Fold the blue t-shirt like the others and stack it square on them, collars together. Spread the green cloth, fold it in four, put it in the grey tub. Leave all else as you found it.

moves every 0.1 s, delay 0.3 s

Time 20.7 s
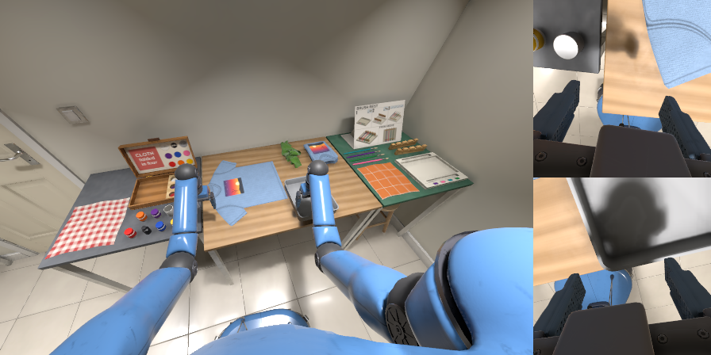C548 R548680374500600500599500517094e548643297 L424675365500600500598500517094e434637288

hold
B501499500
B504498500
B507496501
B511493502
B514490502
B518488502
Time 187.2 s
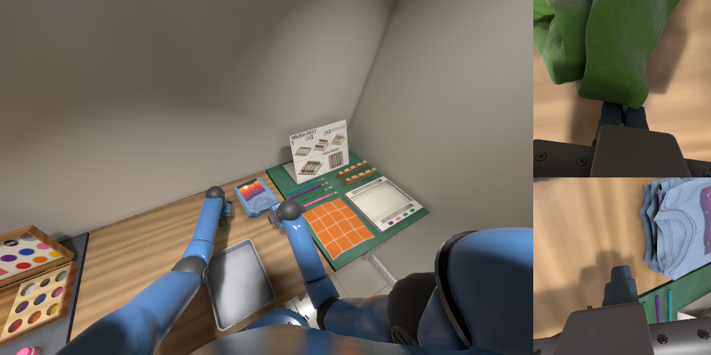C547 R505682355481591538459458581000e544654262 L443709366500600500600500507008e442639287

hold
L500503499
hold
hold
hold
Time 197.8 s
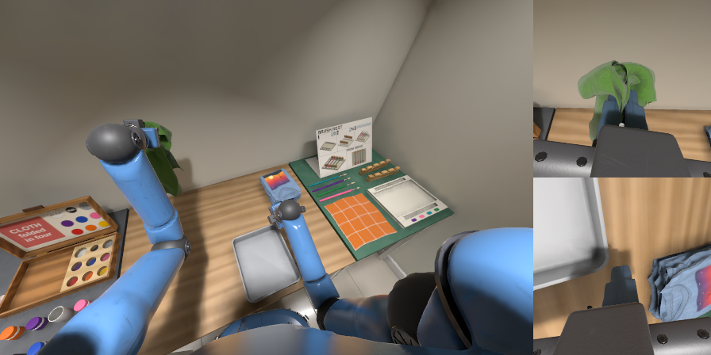C548 R505682354481591538459458581000e544654262 L407578369468548582595515528007e429627299

B472544522
B473542521
B475540520
B476538519
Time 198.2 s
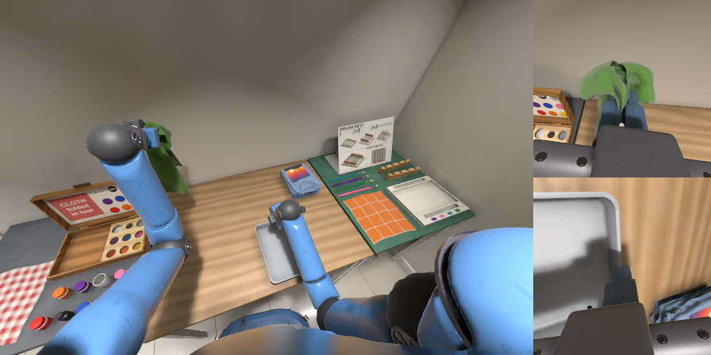C548 R506682355481591538459458581000e544654262 L407578369468548582595515528007e430627299

B478536518
B480532516
B483528514
B486523511
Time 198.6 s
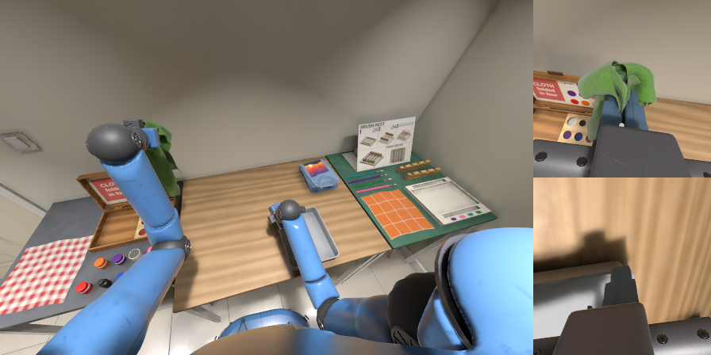C547 R506682355481591538459458581000e544654262 L407578369468548582595515528007e430627300

B489518509
B492513507
B495508504
hold
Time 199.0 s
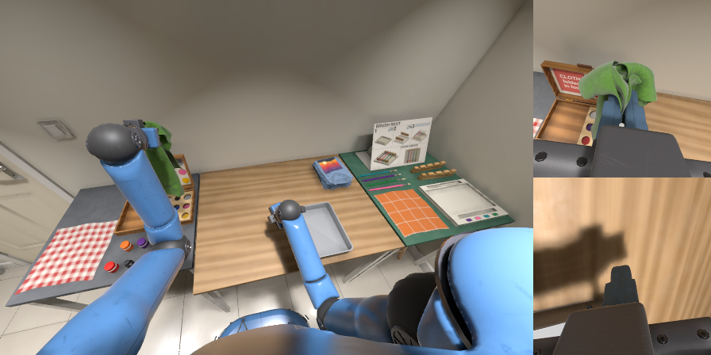C547 R506682355481591538459458581000e545654263 L407578369468548582595515528007e430627300

hold
hold
hold
hold
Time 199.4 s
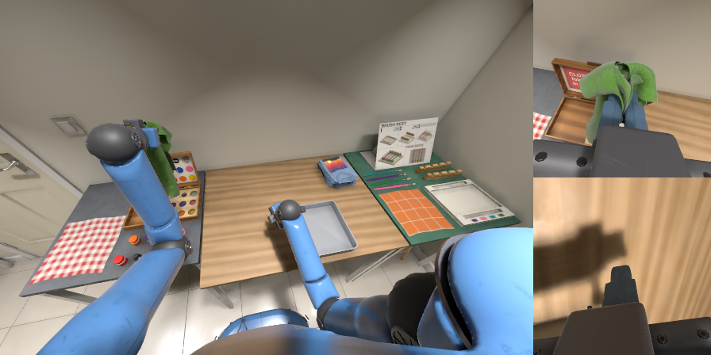C547 R506682355481591538459458581000e545654262 L407578369468548582595515528007e430627300

hold
hold
hold
hold
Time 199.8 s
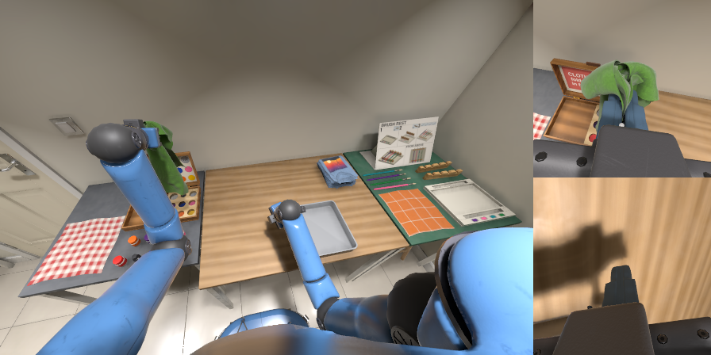C548 R505682355481591538459458581000e544654262 L407578369468548582595515528007e429627299

hold
hold
hold
hold
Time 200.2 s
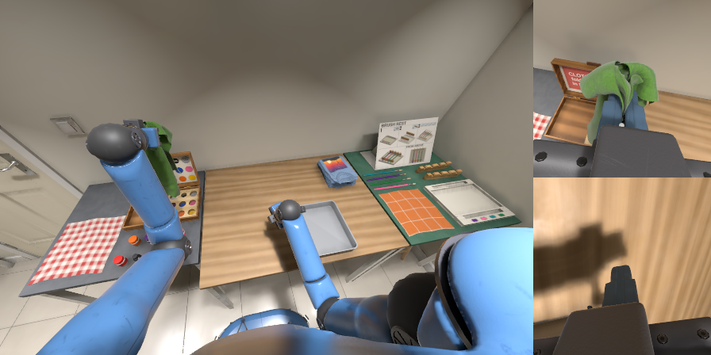C548 R506682355481591538459458581000e544654262 L407578369468548582595515528007e429627299

hold
hold
hold
hold
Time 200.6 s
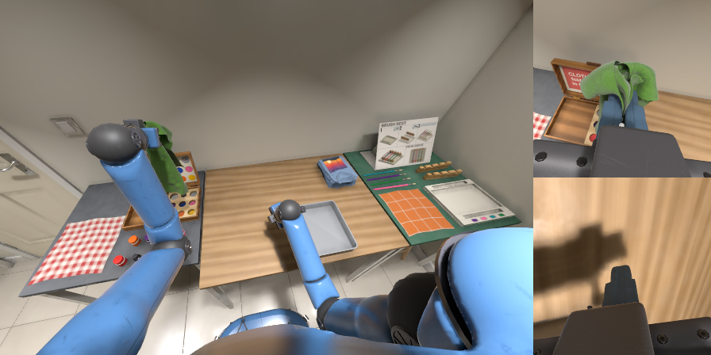C548 R506682355481591538459458581000e544654262 L407578369468548582595515528007e430627299

hold
hold
hold
hold
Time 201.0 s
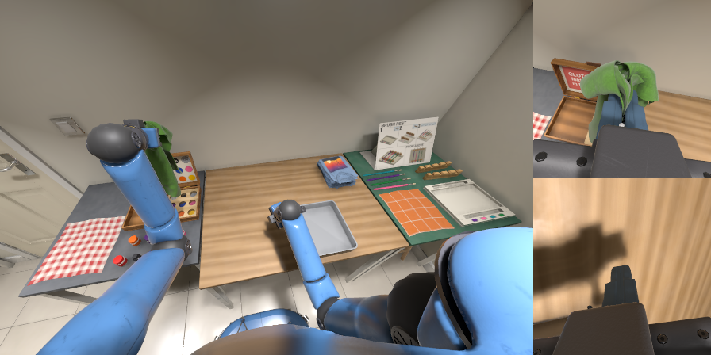C548 R505682355481591538459458581000e544654262 L407578369468548582595515528007e429627299

hold
hold
hold
hold
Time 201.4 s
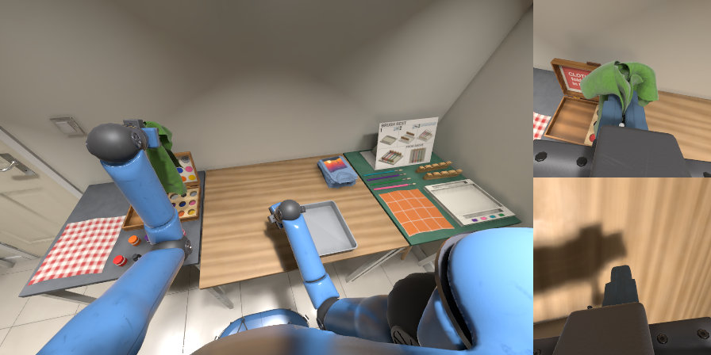C548 R506682355481591538459458581000e544654262 L407578369468548582595515528007e429627299

hold
hold
hold
hold
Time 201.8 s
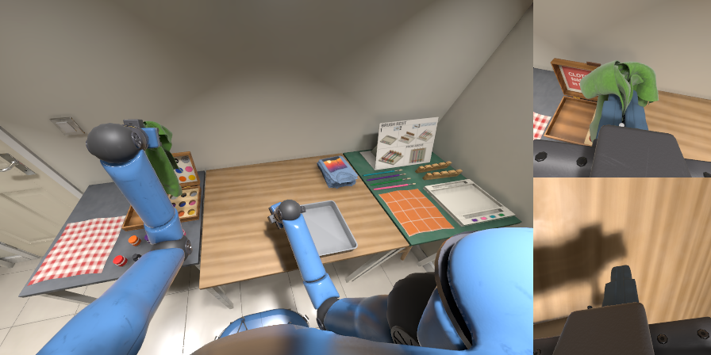C548 R506682355481591538459458581000e544654262 L407578369468548582595515528007e429627299

hold
hold
hold
hold
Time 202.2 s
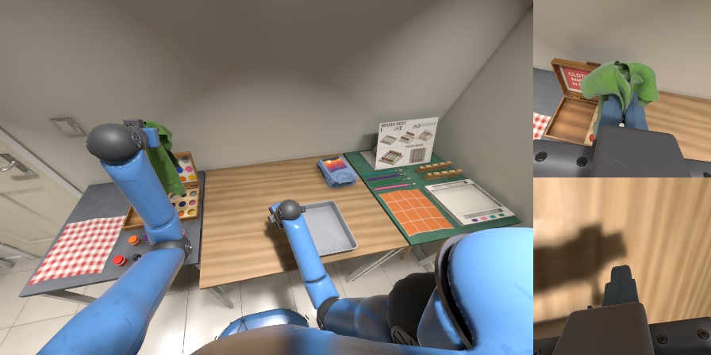C548 R506682355481591538459458581000e544654262 L407578369468548582595515528007e429627299

hold
hold
hold
hold
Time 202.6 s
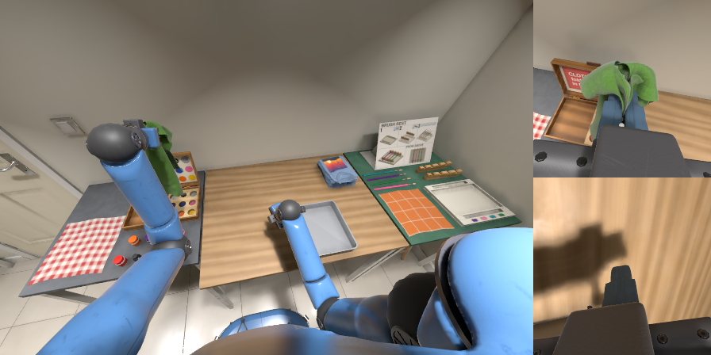C548 R506682355481591538459458581000e544654262 L407578369468548582595515528007e429627299

R500499499500501501510 L502500500
R500498499499501503509 L504500500500501500500
R501496499499502506500 L507499501500502500500
R502495498499504509507 L511499501500503500500
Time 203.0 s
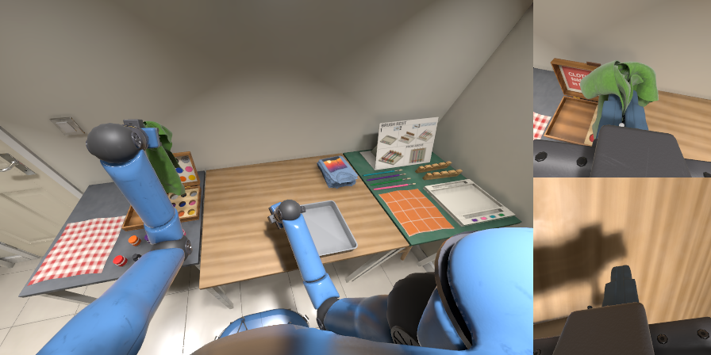C548 R506682355481591538459458581000e544654262 L407578369468548582595515528007e429627299

R502494498498505511500 L514499501500503500500
R502493498497505513504 L515500502500504500500
R502492498497505513500 L516500502500504500500
R502492498497505513504 L515500502500504500500
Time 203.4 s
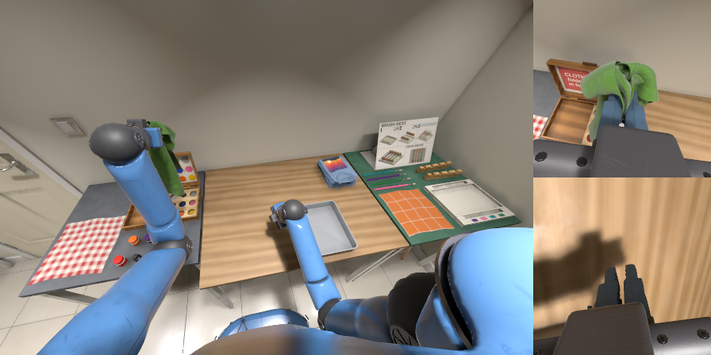C548 R506680354475589537466456583010e545655261 L410578369471548583596515525007e431627299

R502492497497506513500 L515499502500504500500
R502492497498506513503 L516499502500504500500
R501492498498505513500 L516499502500504500500
R502492498498505513504 L516500502500504500500
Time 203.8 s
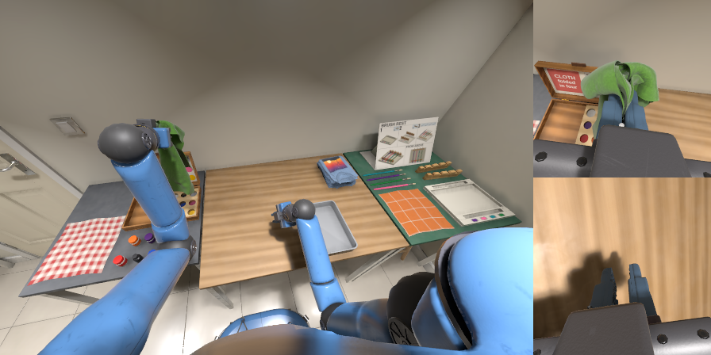C548 R507677353460584536482454587018e546655259 L416578370475548584597515520007e433627300

R502492498497506513500 L516500502500504500500
R502492498497506513503 L515500502500504500500
R502491498498505513500 L515500502500504500500
R503491498498505513504 L515499502500505500500
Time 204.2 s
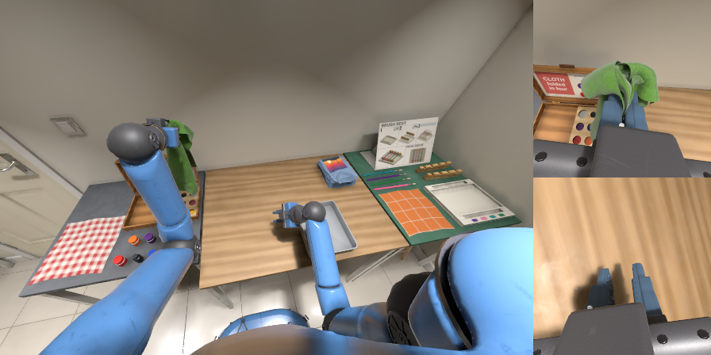C548 R507674352447576537498455589025e547655255 L424578371481548586598515514007e437627300

R503491498497505513500 L516499501501505500500
R503492498497505513503 L516500501501504500500
R503492499498506513500 L516500502500504500500
R503491499498506513504 L515499502500504500500
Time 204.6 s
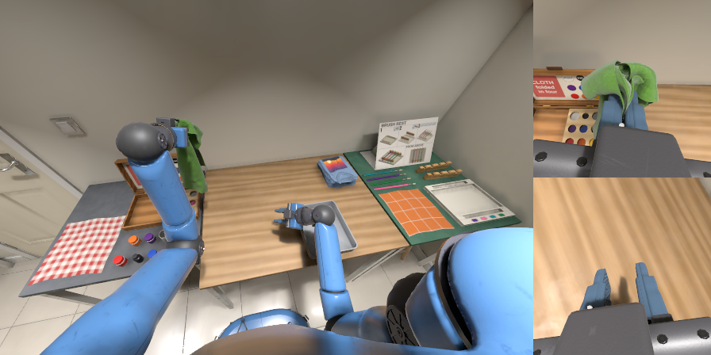C548 R509670351436566540515460590032e548655252 L430578372486548587599515507007e439627300

R502491498497505513500 L515499502500504500500
R503492498497505513503 L516500502500504500500
R503491498498505513500 L516500502500504500500
R503490499498506513504 L516500501500504500500
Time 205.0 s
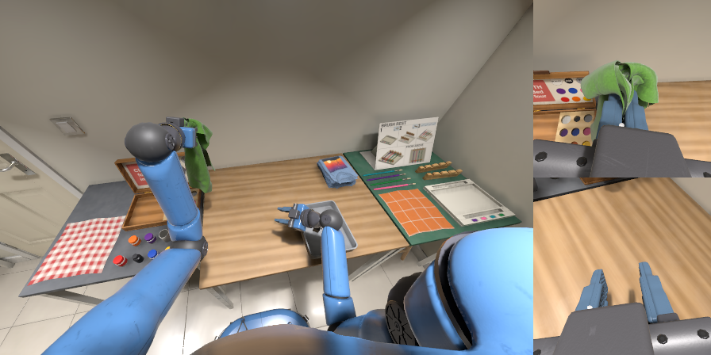C548 R510666351427553543530468590039e547655248 L437578373492548588599515501007e442627300

R503491499497506513500 L515499501500504500500
R504491498498505513503 L515499502500505500500
R504491498498505513500 L516499502500505500500
R504491499497505513504 L515500502500504500500
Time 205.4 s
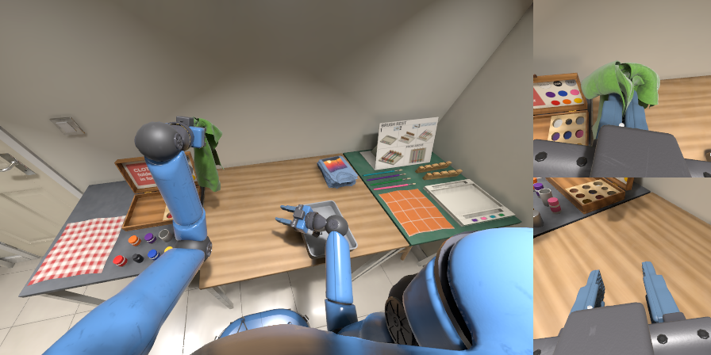C548 R511662350422540548543479588046e546655244 L444578374497548588599515495007e445627300

R503492499498505512500 L514500501500503500500
R503493499498504510503 L512500501500503500500
R502495499499503507500 L508499501500503500500
R501497500500502504500 L505499500
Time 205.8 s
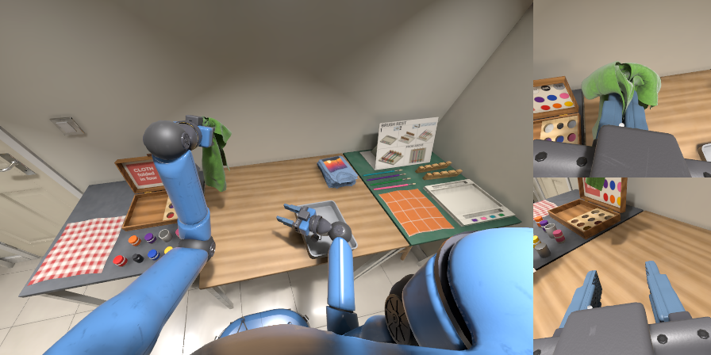C548 R513658350419526553553492585053e545654241 L451578375502548588598515489007e448626300

R500499500500501502500 L502500500
hold
hold
hold
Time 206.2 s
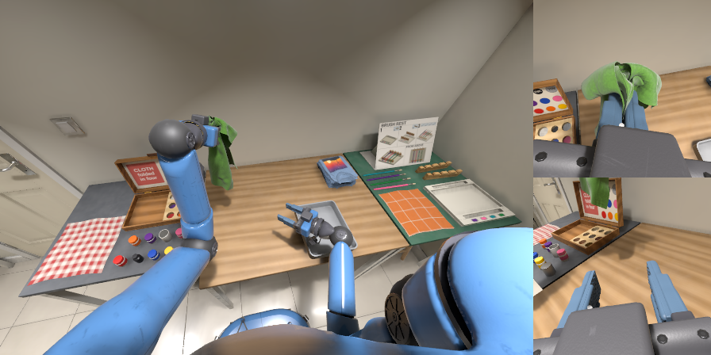C548 R514656349419518557557500582056e544654238 L455578375506548588598515485007e449626300

hold
hold
R500499499 L499499499
hold
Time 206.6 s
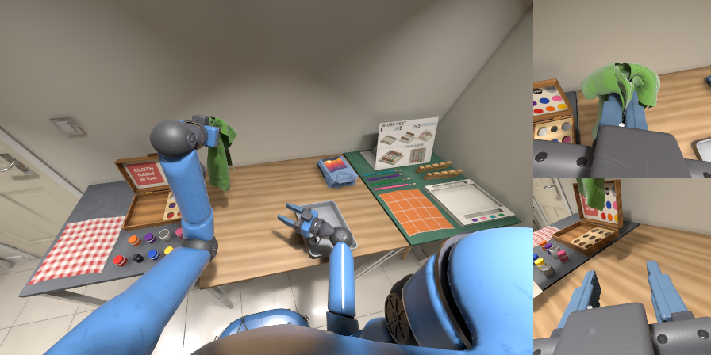C548 R514656349419517557558500582056e544654238 L455578375506548588598515485007e449626300

hold
hold
hold
hold
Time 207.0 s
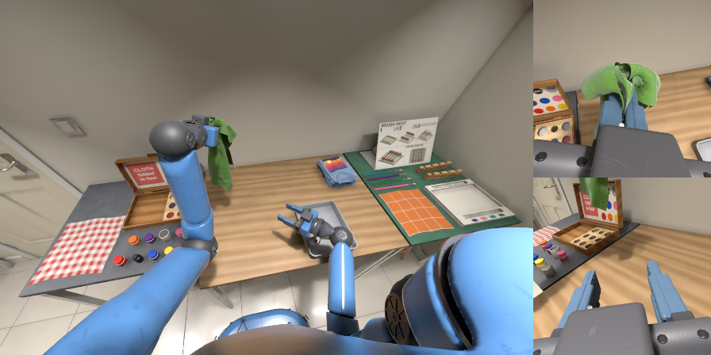C548 R514656349419517557558500582056e544654238 L455578375506548588598515485007e449626300

hold
hold
hold
hold
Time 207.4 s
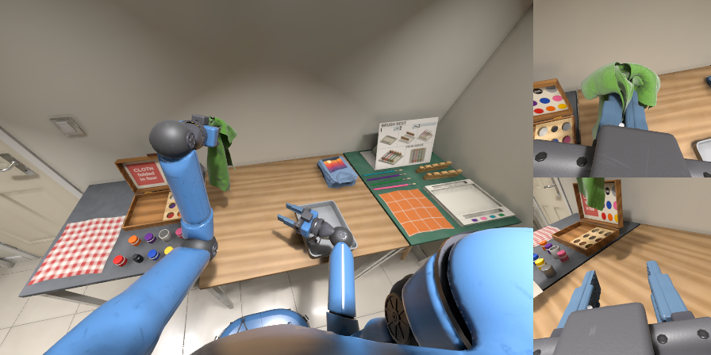C548 R514656349419517557558500582056e544654238 L455578375506548588598515485007e449626300

hold
hold
hold
hold
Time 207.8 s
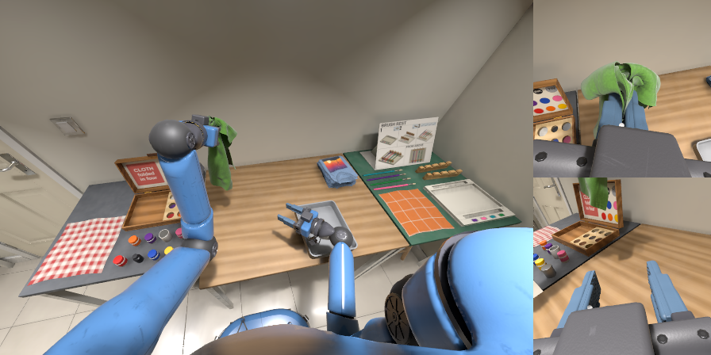C548 R514656349419517557558500582056e544654238 L455578375506548588598515485007e449626300

hold
hold
hold
hold
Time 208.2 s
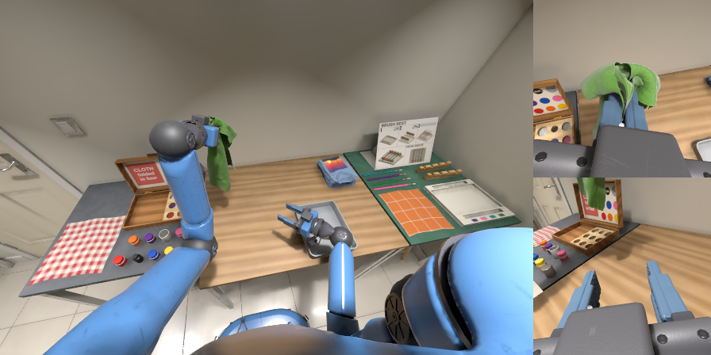C548 R514656349419517557558500582056e544654238 L455578375506548588598515485007e449626300

hold
hold
hold
hold
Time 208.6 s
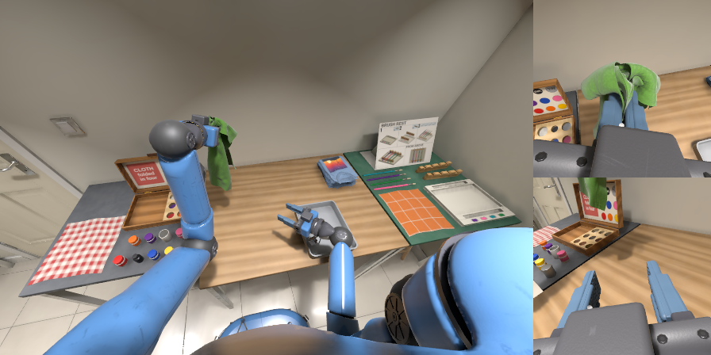C548 R514656349419517557558500582056e544654238 L455578375506548588598515485007e449626300

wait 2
R498497501500501500497
R495494502
R491490503500503501500
R488486505501505501500
R485483507501506501497
R483481508501507502495
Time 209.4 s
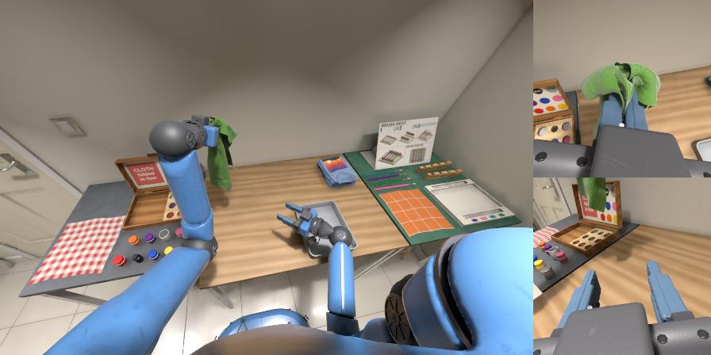C548 R513655350420517557558500581056e545654238 L455578375506548588598515485007e449626300

R482481509502507502500
R482482509502507501500
R482482509501507501500
R482483509501507502496
